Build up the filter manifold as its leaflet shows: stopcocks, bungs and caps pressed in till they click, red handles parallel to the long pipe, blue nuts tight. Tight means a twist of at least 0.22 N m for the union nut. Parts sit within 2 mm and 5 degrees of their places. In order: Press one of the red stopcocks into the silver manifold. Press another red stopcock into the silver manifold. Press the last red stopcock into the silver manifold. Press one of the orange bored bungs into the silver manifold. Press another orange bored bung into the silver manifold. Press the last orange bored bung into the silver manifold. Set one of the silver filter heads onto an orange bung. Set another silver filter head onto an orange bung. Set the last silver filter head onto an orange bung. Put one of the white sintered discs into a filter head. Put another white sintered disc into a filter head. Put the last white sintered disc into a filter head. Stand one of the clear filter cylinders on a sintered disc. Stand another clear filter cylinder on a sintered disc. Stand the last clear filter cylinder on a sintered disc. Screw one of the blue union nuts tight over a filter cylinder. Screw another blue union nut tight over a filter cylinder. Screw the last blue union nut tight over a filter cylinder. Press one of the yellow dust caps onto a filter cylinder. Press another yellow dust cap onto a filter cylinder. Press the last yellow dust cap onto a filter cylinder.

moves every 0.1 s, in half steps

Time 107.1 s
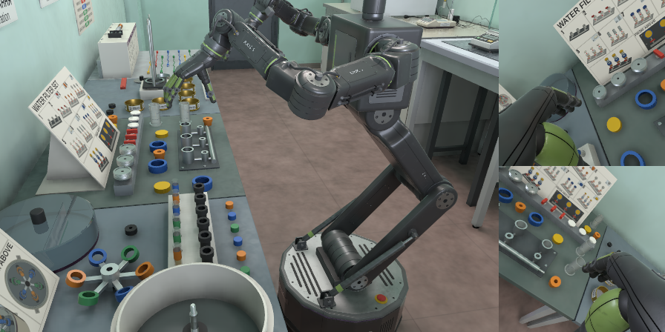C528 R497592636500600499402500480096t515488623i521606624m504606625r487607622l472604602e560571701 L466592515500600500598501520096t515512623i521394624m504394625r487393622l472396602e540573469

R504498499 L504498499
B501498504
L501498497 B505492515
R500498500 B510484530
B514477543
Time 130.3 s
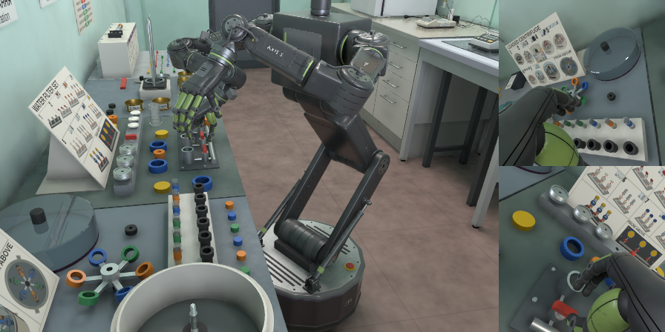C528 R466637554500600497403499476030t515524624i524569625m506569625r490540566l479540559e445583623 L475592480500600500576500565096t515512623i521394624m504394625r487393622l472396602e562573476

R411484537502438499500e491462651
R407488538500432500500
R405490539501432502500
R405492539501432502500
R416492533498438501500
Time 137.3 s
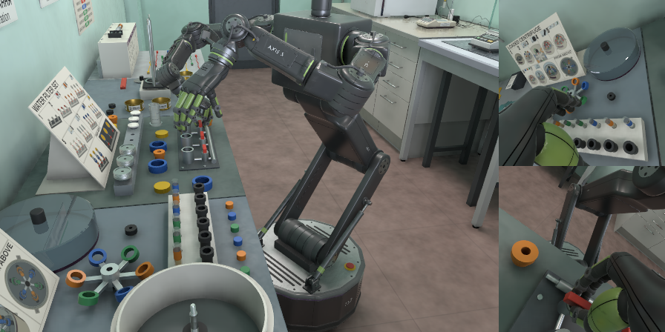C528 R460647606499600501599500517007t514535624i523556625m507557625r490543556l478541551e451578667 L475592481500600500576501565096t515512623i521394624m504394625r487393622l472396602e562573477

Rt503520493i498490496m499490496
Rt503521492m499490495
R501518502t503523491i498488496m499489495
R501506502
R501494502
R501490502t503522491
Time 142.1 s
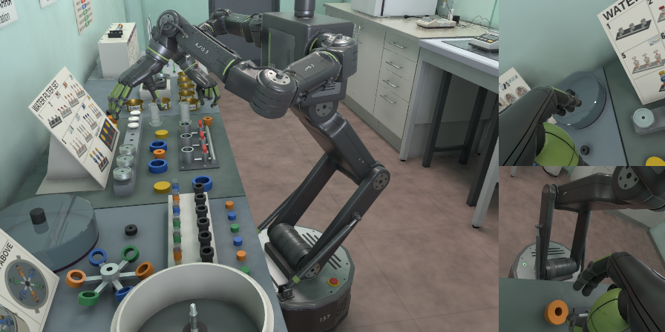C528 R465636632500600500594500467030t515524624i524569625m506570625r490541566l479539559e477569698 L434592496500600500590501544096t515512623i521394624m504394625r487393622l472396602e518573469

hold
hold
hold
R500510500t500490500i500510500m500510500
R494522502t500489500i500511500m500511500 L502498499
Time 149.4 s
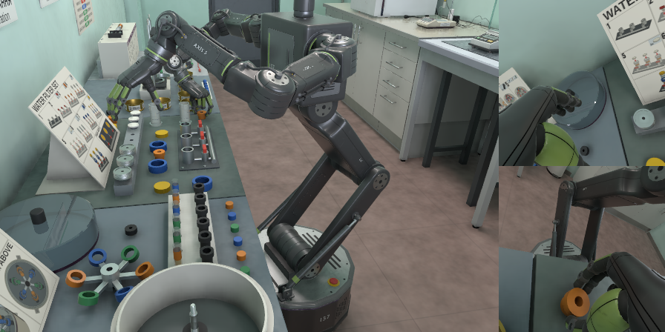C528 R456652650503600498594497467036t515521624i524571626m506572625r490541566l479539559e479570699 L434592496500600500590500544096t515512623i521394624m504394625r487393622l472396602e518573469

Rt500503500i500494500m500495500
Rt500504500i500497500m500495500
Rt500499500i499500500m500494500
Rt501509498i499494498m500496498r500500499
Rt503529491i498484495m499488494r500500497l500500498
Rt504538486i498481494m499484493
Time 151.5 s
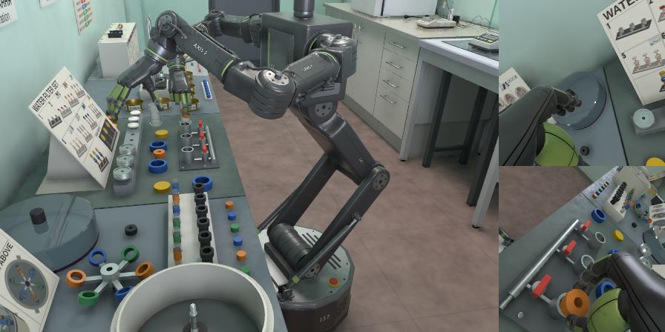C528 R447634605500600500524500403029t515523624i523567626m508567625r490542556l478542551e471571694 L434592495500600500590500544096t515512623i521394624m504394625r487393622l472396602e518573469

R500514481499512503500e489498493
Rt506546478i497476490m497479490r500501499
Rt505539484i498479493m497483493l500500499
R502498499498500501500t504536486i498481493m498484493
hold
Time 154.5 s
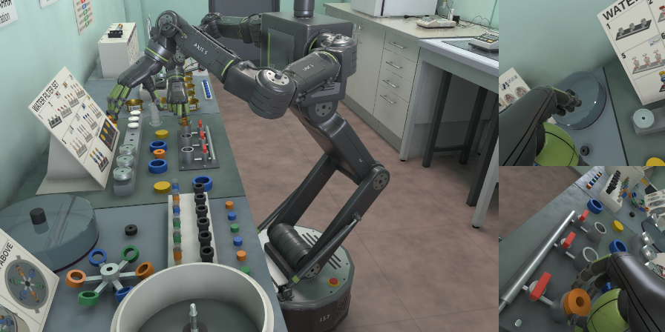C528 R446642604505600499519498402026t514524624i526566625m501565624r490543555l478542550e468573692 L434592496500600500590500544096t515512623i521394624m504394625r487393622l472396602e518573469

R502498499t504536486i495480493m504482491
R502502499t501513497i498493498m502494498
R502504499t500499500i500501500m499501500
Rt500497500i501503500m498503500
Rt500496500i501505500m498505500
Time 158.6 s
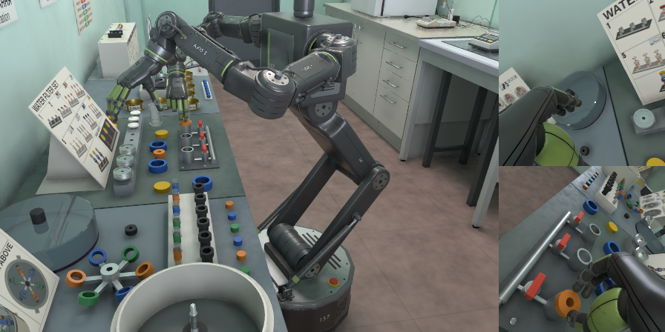C528 R445638604500600498518498402023t515528625i524566625m506566626r490540566l479539560e470572694 L434592495500600500590500544096t515512623i521394624m504394625r487393622l472396602e518573469

R449456524498528501500t500483500i500515500
R426468532500538500500t500495500i499504501m500506500
R413484536500544500500t500502500
R409492538500546500500i500499500
R409492538500546500500
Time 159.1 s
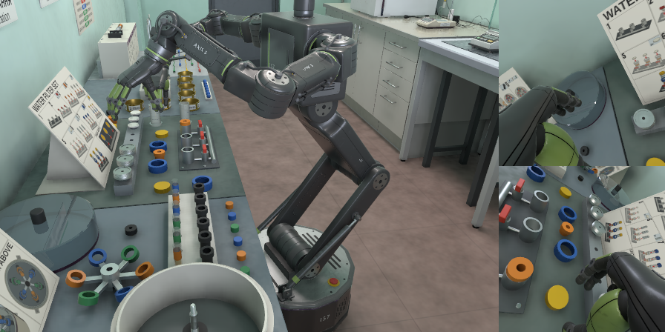C528 R422632614500600497478497403053t515513624i524580626m506580625r490540566l479539560e473570696 L434592496500600500590500544096t515512623i521394624m504394625r487393622l472396602e518573469

R409490536502544499500t500501500
R409490536503546501500
R409492538503546501500e481496488
R411492537501546502500e475494483
R411490535501546502500
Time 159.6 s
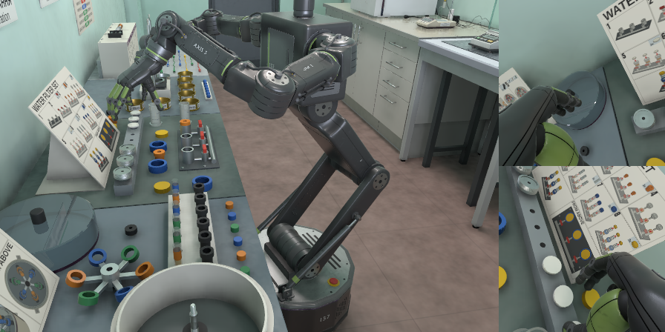C528 R395630624500600498438499422052t515513624i524580625m506580625r490540566l479539560e468569692 L434592496500600500590500544096t515512623i521394624m504394625r487393622l472396602e518573469

R409492538503546501500
R409492538503546501500
R412498534503544501500
R424520530503538501500
R440544523503530501500
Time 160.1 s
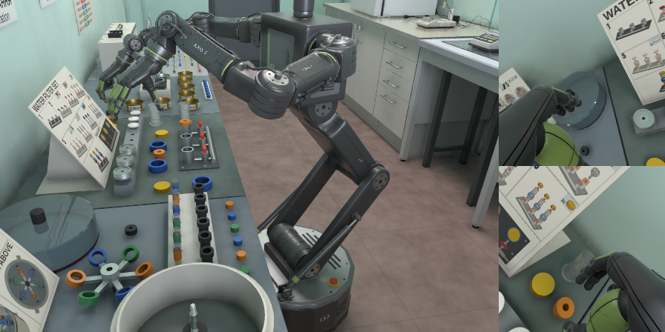C528 R372633634501600499412500452052t515513624i524581625m506580625r490540566l479539560e459571683 L434592496500600500590500544096t515512623i521394624m504394625r487393622l472396602e518573469

R467550514503518501500
R489544504
R502524499501502502500
R504506499
R504498499501500502500
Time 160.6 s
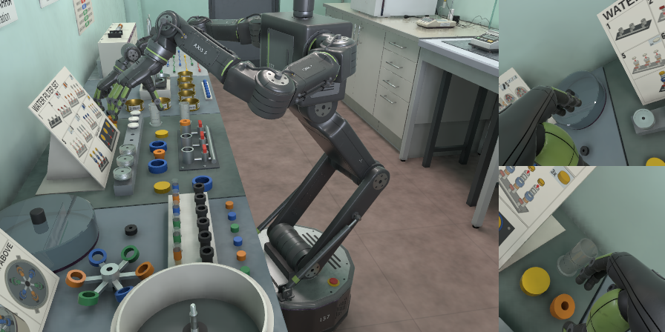C528 R368641635500600500410500457052t515513624i524581625m506580625r490540566l479539560e456574680 L434592496500600500590500544096t515512623i521394624m504394625r487393622l472396602e518573469

hold
R504502499
R502520499499500503500
R500538500498500505500
R502544499
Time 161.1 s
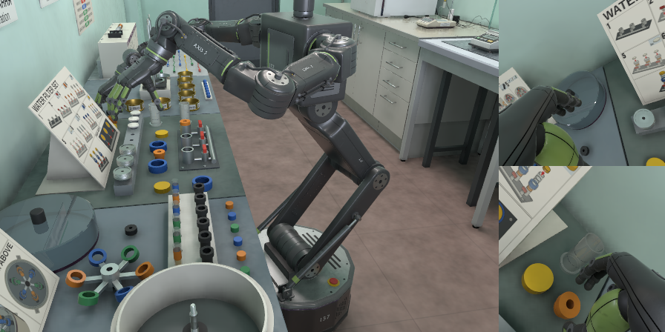C528 R368647635498600499410498457052t515513624i524581625m506580625r490540566l479539560e456576679 L434592496500600500590500544096t515512623i521394624m504394625r487393622l472396602e518573469

R504540499e494512489
R502522499501500502500e495504491
hold
hold
hold
Rt500505500i500495500m500495500
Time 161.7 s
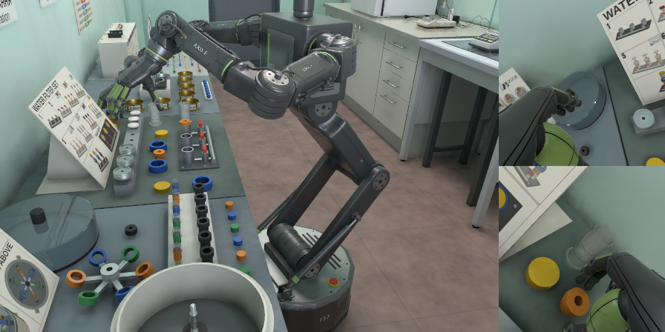C528 R368652635497600499410497457052t515513624i524581625m506580625r490540566l479539560e455577678 L434592496500600500590500544096t515512623i521394624m504394625r487393622l472396602e518573469

hold
Ri500495500m500495500
Rt500504500i500495500m500495500
Ri500495500m500495500
Rt500503500i500495500m500495500
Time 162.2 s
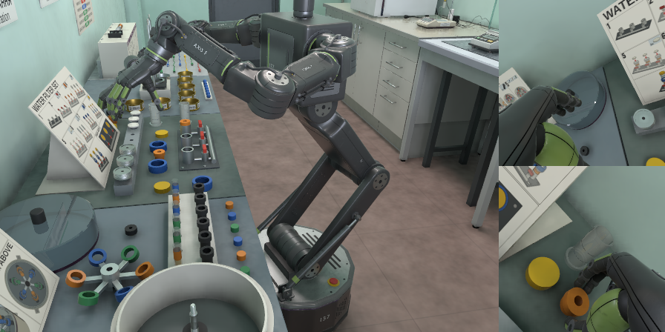C528 R368652635497600499410497457038t515520624i524573625m506572625r490540566l479539560e455577678 L434592496500600500590500544096t515512623i521394624m504394625r487393622l472396602e518573469

Rt500503500i500495500m500495500
Rt500504500i500495500m500495500
Rt500499500i500499500m500495500
Rt500509499i499496499m500496499
Rt502529492i498487496m500488495r500500498l500500498
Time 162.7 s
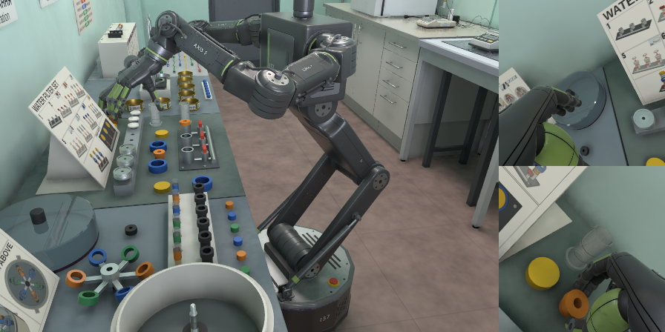C528 R368652635497600499410497457033t515520624i524569625m506567626r490540566l479539560e455577678 L434592496500600500590500544096t515512623i521394624m504394625r487393622l472396602e518573469

Rt505546480i497478492m499481490r500500497
R504494499t506548477i497475491m499478489l501500497
R504472499t506548476i497473490m499476488r500500497
R507446496500498500500r500500497l501501498
R521424487500492500500i495473490l500500498
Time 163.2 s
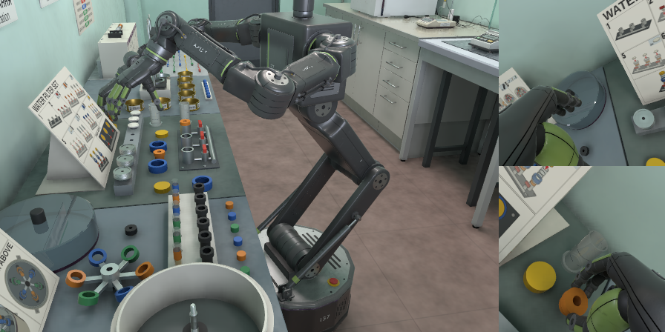C528 R368646635497600499410497457027t514525624i528568625m505566625r490540562l479540556e456575680 L434592496500600500590500544096t515512623i521394624m504394625r487393622l472396602e518573469

R538418474500484500500r500500497l500500498
R560432458500474500500
R577458446502466499500i493471489r500501497l500501498
R584480442502462499500
R587492438499460498500
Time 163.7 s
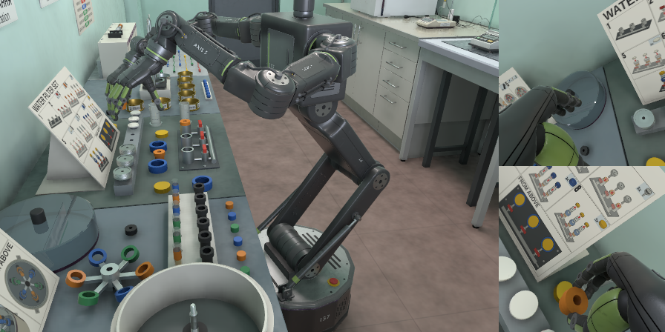C528 R385632624497600499424497435027t515526624i524569626m504565625r490541558l478540553e463571687 L434592496500600500590500544096t515512623i521394624m504394625r487393622l472396602e518573469

R588500436499460498500t507545477i496470488m501478489r500501498l500501498e510494511
R588500436502460499500
R588500436502460499500
R589500438499460498500r499501499
R589500438499460498500
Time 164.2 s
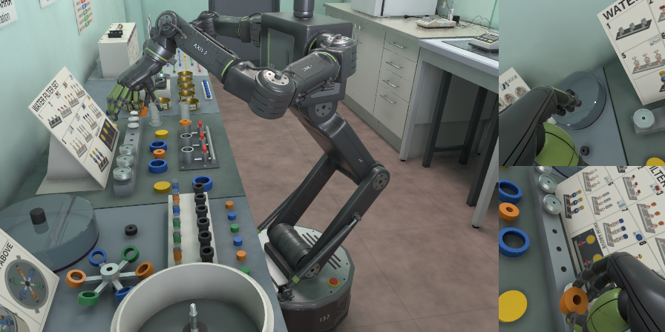C528 R406632608497600499450498413025t516526624i525569626m501562624r490542556l478541551e465571689 L434592496500600500590500544096t515512623i521394624m504394625r487393622l472396602e518573469

R589500438501462497500
R586498437501462497500i495469487m504481491r500501500
R586498437499460498500e478498478
R587500438500460500500
R587498438502462499500
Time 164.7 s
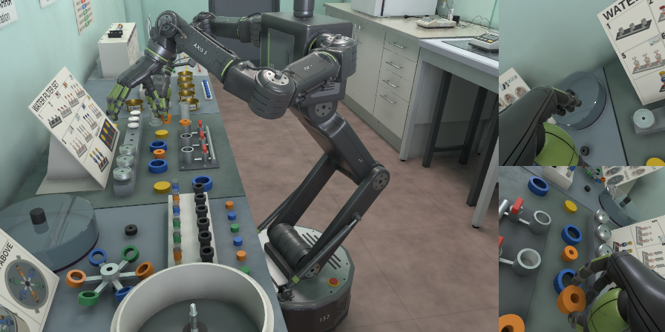C528 R433632590498600499490499401019t512529623i531570626m502556622r490543556l478541551e460571684 L434592496500600500590500544096t515512623i521394624m504394625r487393622l472396602e518573469

R585500439501462497500t509542478i489465485m503490495
R580502443501464497500
R560508458500474500500i490463483m503492496
R538514474500484500500t505521488i498484494m500488494
R518510490t500485509i502507504m501505505r500497510l501498508
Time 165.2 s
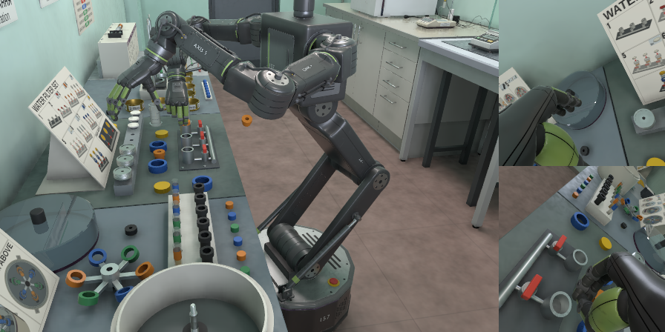C528 R450635577499600500518500402000t516550615i521554622m506551620r490543556l478541551e453574675 L434592495500600500590500544096t515512623i521394624m504394625r487393622l472396602e518573469

R506502498t499487509i503506504m500504506
Rt499489508i504501502m500502505
Rt499497504i501498501m500498502
R502498499t500504501i500495500m500496500l500500501
Ri500494500
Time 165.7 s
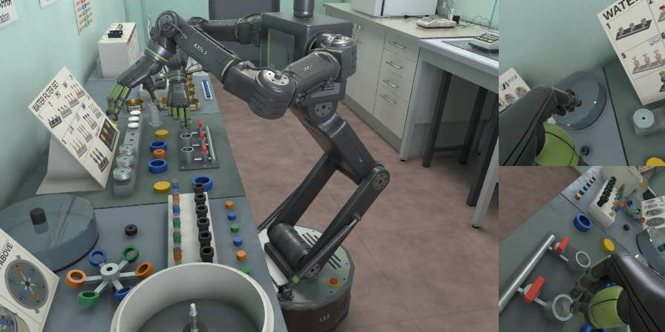C528 R451635577500600500518500402000t515541625i524556626m506552626r490540566l479539559e452574674 L434592496500600500590500544096t515512623i521394624m504394625r487393622l472396602e518573469

Ri500494500
Rt502519492i498492496m499491495r500501499l500500499
Rt503528487i497488494m499487493r500500497l500500497
Rt503530484i497488493m499486491l501500497
Rt504531483i496485493m499485491r500500497l501501497
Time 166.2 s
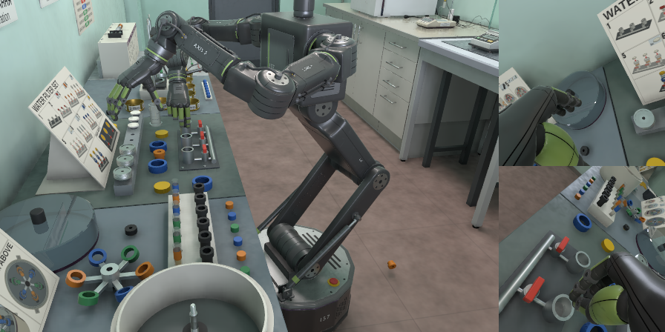C528 R451635577500600500518500402000t515547623i524552625m505548624r490540564l478539558e452574674 L434592495500600500590500544096t515512623i521394624m504394625r487393622l472396602e518573469

Rt502520489i497489495m500492495r500500497l501501498
Rt501511494i498493497m500497498r500500497l500500498
Rt498502498i501495499m499501501r500500497l500500498
Rt497496500i499499500m498503502r500501497l500500498
Rm499503502l500501498
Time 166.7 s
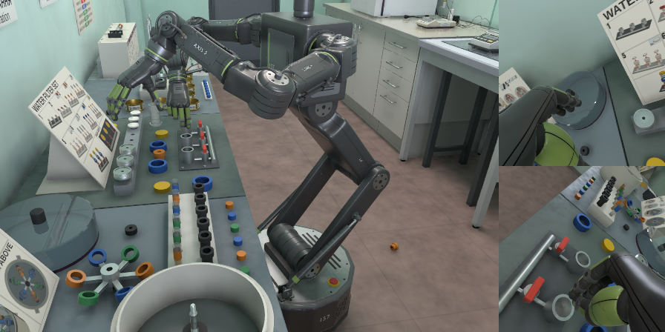C528 R451635577500600500518500402000t517548622i525554626m506547623r490540560l479540554e452574674 L434592495500600500590500544096t515512623i521394624m504394625r487393622l472396602e518573469

Rt498498500
Rr500501500l500500501
Rr500501501
Rt498498500
Rr500500501
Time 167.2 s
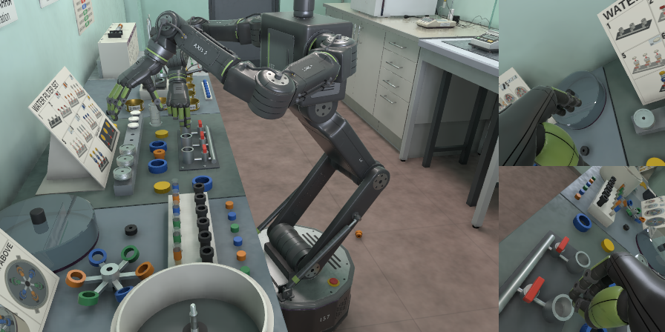C528 R451635577500600500518500402000t516547622i525554626m505547624r490542559l478540554e452574674 L434592495500600500590500544096t515512623i521394624m504394625r487393622l472396602e518573469

Rm499503502r500500501
Rt499498500
Rl501500501
hold
R503498501
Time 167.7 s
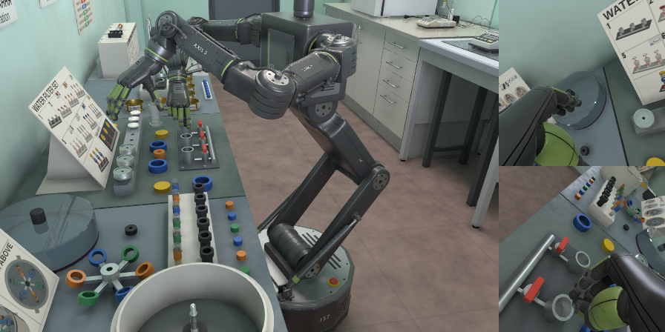C528 R451635577500600500518500402000t516546621i524554626m504548625r490542560l479540555e452574674 L434592495500600500590500544096t515512623i521394624m504394625r487393622l472396602e518573469

R499498522500514500500t499492502i501505501m500507502r500499501l500500501
R497498546500532500500t498478503i501516501m500521502r500499503l500500502
R494498570500548500500t498468502i501520500m501531502r500499505
R491498585500560500500t499473500i500521499m501524499
R488498595500566500500t500485500i499514499m501514499l500500502
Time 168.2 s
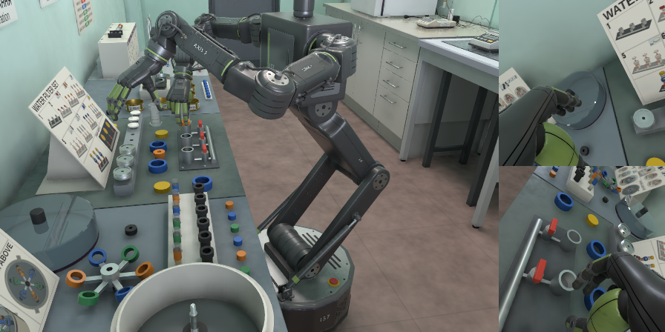C528 R449635591500600500483500401043t514517624i525574626m505577627r490540565l479540557e464572689 L434592496500600500590500544096t515512623i521394624m504394625r487393622l472396602e518573469

R489498597500568500500t501495500r500500501
R488498593500568500500m501502499
R489498586500564500500i499500500m501500499l500499501
R492498570500552500500
R495498553502538499500
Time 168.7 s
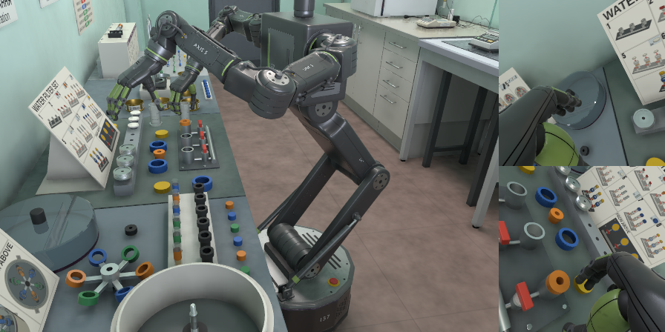C528 R445635616500600499430499428054t515512624i524581626m506581625r490540566l478540559e487567704 L434592496500600500590500544096t515512623i521394624m504394625r487393622l472396602e518573469

R497500528502522499500t500501501
Rt500501500
hold
hold
R504496499
